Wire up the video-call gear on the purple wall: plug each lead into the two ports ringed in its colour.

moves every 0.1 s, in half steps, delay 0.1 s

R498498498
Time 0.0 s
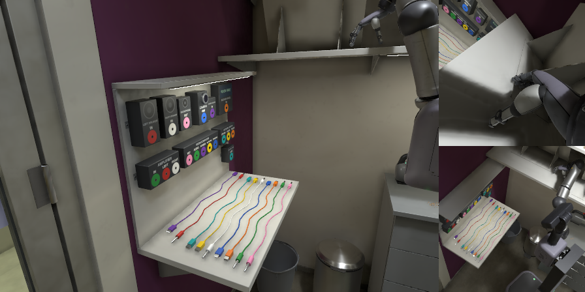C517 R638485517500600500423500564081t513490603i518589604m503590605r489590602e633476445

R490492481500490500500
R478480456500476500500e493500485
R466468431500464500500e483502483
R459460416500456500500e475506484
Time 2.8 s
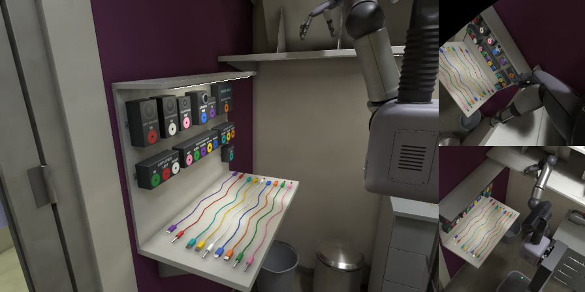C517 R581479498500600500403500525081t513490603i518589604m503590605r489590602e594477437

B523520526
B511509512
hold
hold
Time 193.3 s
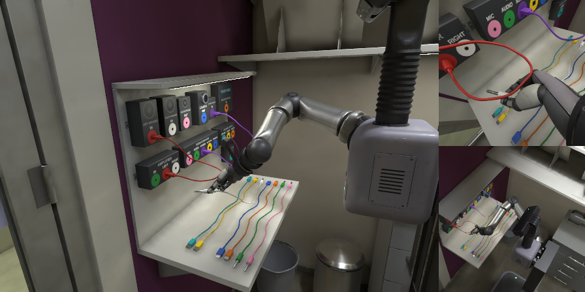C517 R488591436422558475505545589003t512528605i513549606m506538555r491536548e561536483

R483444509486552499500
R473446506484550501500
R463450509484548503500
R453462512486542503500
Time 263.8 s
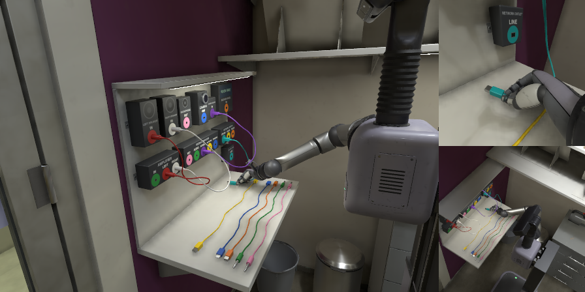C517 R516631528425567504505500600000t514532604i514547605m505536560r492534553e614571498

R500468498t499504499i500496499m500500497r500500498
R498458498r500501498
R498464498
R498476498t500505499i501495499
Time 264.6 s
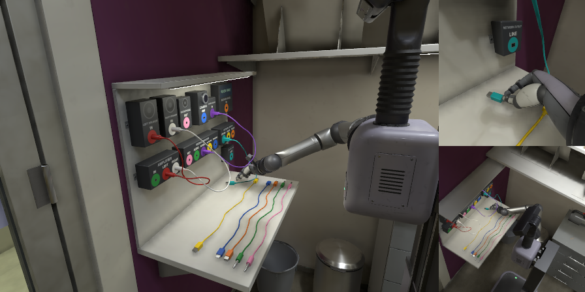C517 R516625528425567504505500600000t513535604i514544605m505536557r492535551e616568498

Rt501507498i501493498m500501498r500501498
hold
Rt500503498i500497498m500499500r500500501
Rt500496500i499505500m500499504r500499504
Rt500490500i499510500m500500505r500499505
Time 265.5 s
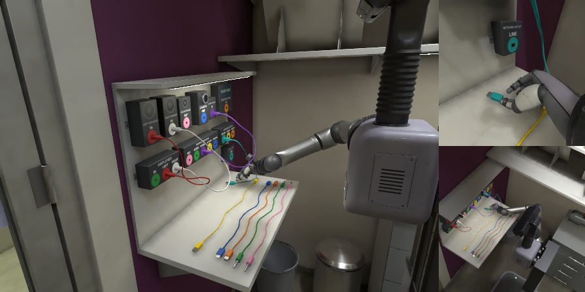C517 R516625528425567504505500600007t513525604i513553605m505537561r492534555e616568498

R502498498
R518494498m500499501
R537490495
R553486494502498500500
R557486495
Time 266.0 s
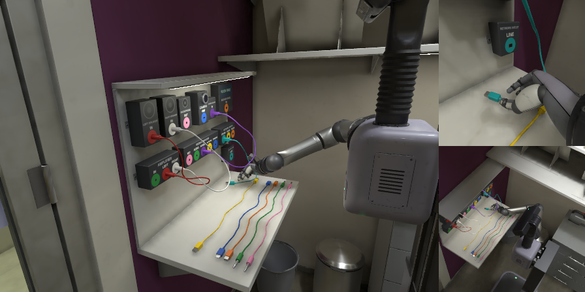C517 R519625528425567504505500600008t513525604i513553605m505536563r492534555e617567498

R543490496
R524494496
hold
R502498498
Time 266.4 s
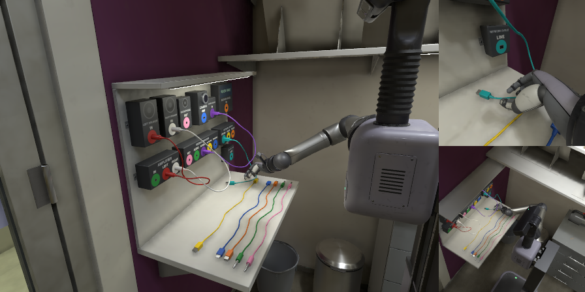C517 R525623527425566504504500600008t513525604i513553605m505536563r492534555e623562498

hold
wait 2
R474506504
R447516506500502502500e462540503
R433526506500502504500
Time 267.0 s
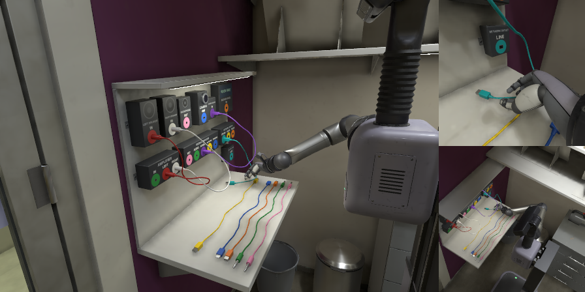C517 R525623528425566504504500600008t513525604i513553605m505536563r492534555e623562498

R439534505
R455538504
R472536502
R486528499
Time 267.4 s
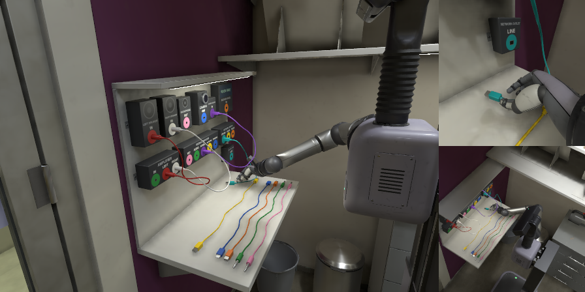C517 R515628529424565504505500600008t513525604i513553605m505536563r492534555e615570498

hold
hold
R498502498
Rt499503500i500497500
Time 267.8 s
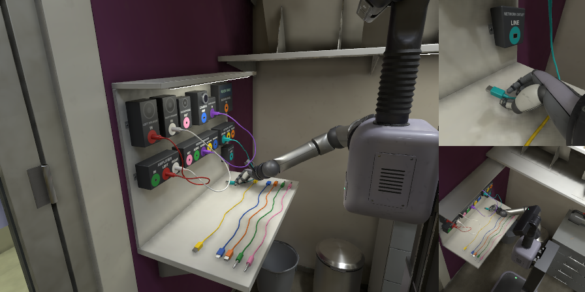C517 R514631529424565504505500600008t513525604i513553605m505536563r492534555e613572498

Rt499504500i500496500
hold
Rt499504500i500495500
Rt499504500i500495500
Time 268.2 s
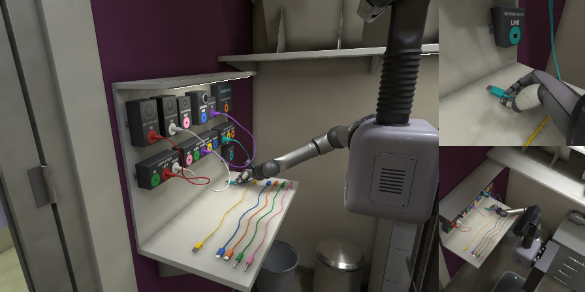C517 R514631529424565504505500600003t514528604i513550605m505536563r492534555e613572498

Rt499504500i501495500
Rt499505500i501494500
Rt499505500i500499500
Rt499503499i500496499
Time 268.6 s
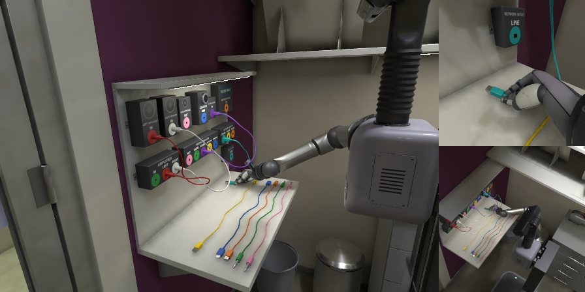C517 R514631529424565504505500600000t514530605i514547606m505536563r492534555e613572498

Rt499508497i501490497m500500498r500500499
R500500500t500511496i502487496m500500497r500500497
R500492498
R500482498m500500497
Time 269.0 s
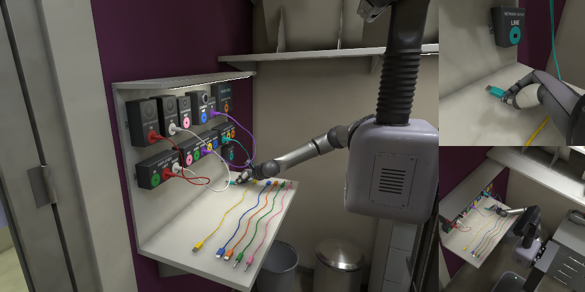C517 R514631529424565504505500600000t514531605i514545606m505536560r492534554e613572498

R498468498t500509497i502490496m500500497r500500498
R498458498t500507498i501493498r500500498
R498464498t500506498i501494498m500500498r500500498
Rr500501499
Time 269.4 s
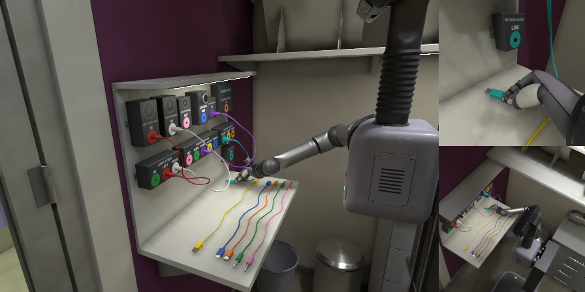C517 R513628529424565504505500600000t513531605i514545606m505536558r492534551e614571498

hold
Rt500507499i501496499
Rt501508498i501495498
Rt501509498
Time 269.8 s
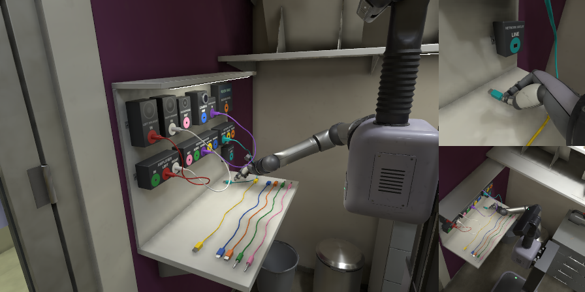C517 R513626529424565504505500600000t513532605i514541605m505536556r492535550e614569498

Rt501509497r500500499
Rt501509497i501492497m500501499
R500498498t501509497r500500498
Rt501504498i501496498m500500501r500500501
Rt500496499i499505500m500499504r500499504
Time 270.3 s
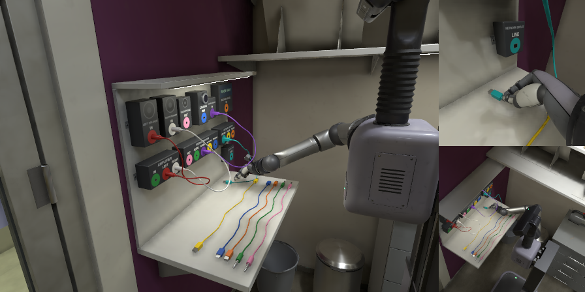C517 R513625529424565504505500600000t513535604i514543605m505537556r492535549e614569498

Rt500490500i499511500m500499506r500499505
Ri499511500m500500505r500499505
Ri499508500m500500502
Rm500500501
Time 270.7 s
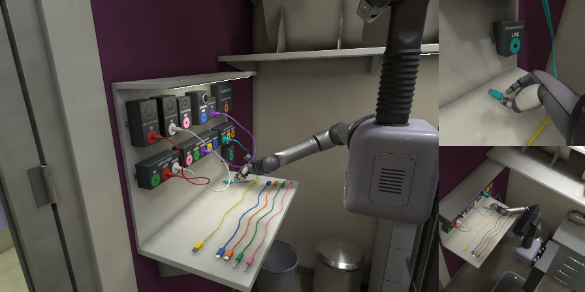C517 R513625529424565504505500600007t512525604i513553605m505536562r492534555e614569498

hold
R502498498
R518494498
R536490497500498500500
R553488494
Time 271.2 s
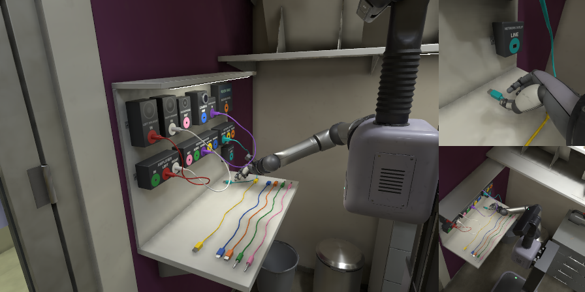C517 R515625529424565504505500600008t513525604i513554605m505536562r492534556e615569498

R557486495500498502500
R545490494
hold
hold
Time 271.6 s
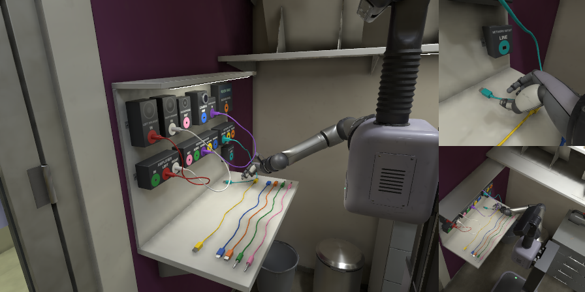C517 R522623529424565503504500600008t513525604i513554605m505536562r492534556e621564498

R502498498
hold
hold
R476504502501510494500
R453508506499520490500
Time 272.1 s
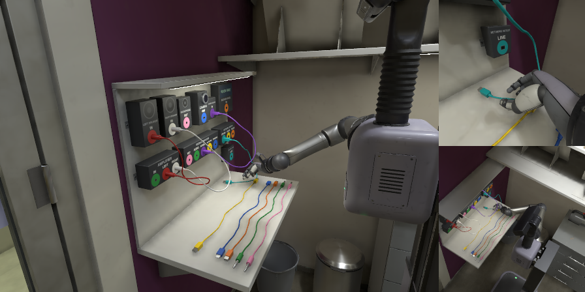C517 R523623528424565503504500600008t513525604i513554605m505536562r492534556e622563498

R437514507499524488500
R435520505499524488500e424556500
R448524502499520490500
R462526501499516492500
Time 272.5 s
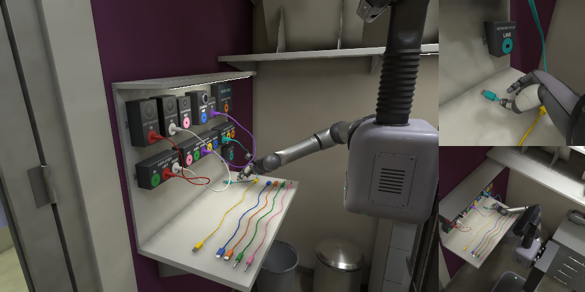C517 R516625530428568510514500599008t513525604i513554605m505536562r492534556e614569498

R476528500
R484528501
R490522501
hold
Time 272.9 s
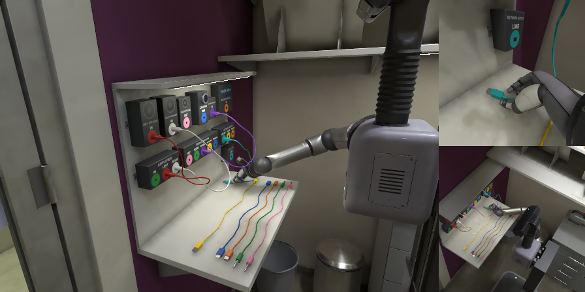C517 R511630530431571515521500598008t513525604i513554605m505536562r492534556e607575497

hold
hold
Rt499501500
Rt500506499i501496499m500500499r500500499
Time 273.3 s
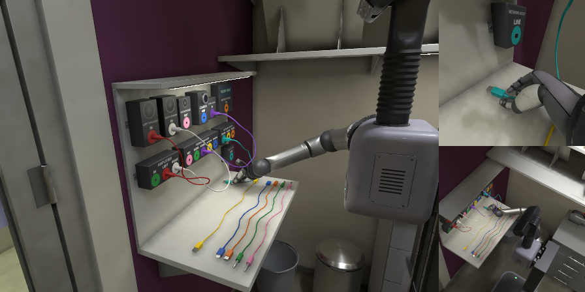C517 R510631531431571515521500598008t513524604i513554605m505536562r492534556e606575497

Rt500509498i501492498m500500497r500500497
R500500498
R500492498t499506498m500500497
R500480498t499501500i500499500m500500497r500500498
